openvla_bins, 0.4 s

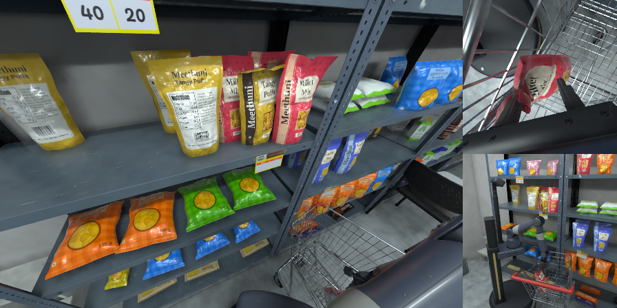R 505 610 646, -15 82 55, 33 -48 81, 58. Base. Head 13 38. Camera 1580, 0 -79 -61

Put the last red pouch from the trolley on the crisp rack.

135 129 127 120 161 154 133 128 128 128 128 128
